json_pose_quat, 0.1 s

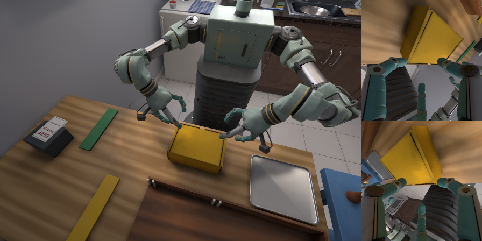R 506 -153 140, -5 54 -84, -83 -49 -27, 73, tips 0 -45 147, 39 22 147, -39 22 146. L 508 51 141, -5 -55 -83, 82 -50 28, 73, tips 0 45 146, 38 -22 146, -39 -22 146. Base. Camera 876 -21 630, -59 -18 -79, -29 96 0
{"right": {"position": [0.506, -0.153, 0.140], "rotation": [0.241, -0.849, 0.445, 0.153], "gripper": 0.073, "thumb": [0.000, -0.045, 0.147], "index": [0.039, 0.022, 0.147], "middle": [-0.039, 0.022, 0.146]}, "left": {"position": [0.508, 0.051, 0.141], "rotation": [0.243, 0.851, 0.438, -0.155], "gripper": 0.073, "thumb": [0.000, 0.045, 0.146], "index": [0.038, -0.022, 0.146], "middle": [-0.039, -0.022, 0.146]}, "base": [0.000, 0.000, 0.000]}

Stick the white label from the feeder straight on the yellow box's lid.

{"right": {"position": [0.507, -0.174, 0.140], "rotation": [0.260, -0.834, 0.466, 0.142], "gripper": 0.064, "thumb": [0.000, -0.036, 0.147], "index": [0.032, 0.018, 0.147], "middle": [-0.032, 0.018, 0.147]}, "left": {"position": [0.515, 0.047, 0.141], "rotation": [0.246, 0.842, 0.454, -0.157], "gripper": 0.074, "thumb": [0.000, 0.045, 0.147], "index": [0.039, -0.022, 0.146]}}
